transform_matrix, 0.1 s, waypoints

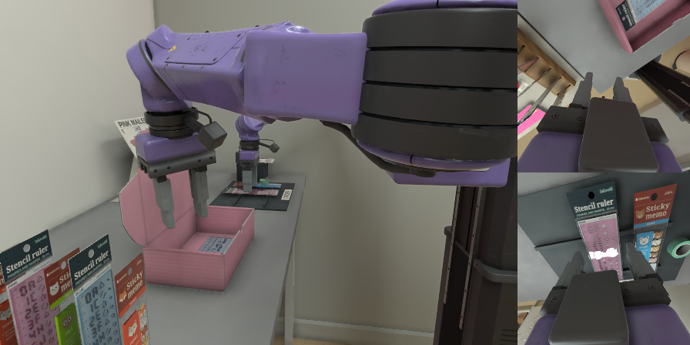R 461 -406 40, 0 1 -100, -4 -100 -1, 79. L 446 265 181, -1 -14 -99, -75 -65 10, 40. Base. Camera 267 735 358, 14 -96 -23, -99 -14 -1
right matrix: 0.999 -0.045 -0.002 0.461 -0.045 -0.999 0.007 -0.406 -0.002 -0.007 -1.000 0.040; gripper: 0.079
left matrix: 0.661 -0.750 -0.013 0.446 -0.744 -0.653 -0.142 0.265 0.098 0.104 -0.990 0.181; gripper: 0.040
base: 0.000 0.000 0.000

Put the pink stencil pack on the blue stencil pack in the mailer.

right matrix: 0.999 -0.035 -0.003 0.460 -0.035 -0.999 0.008 -0.407 -0.004 -0.008 -1.000 0.022
left matrix: 0.666 -0.746 -0.004 0.446 -0.739 -0.658 -0.145 0.265 0.105 0.100 -0.989 0.181
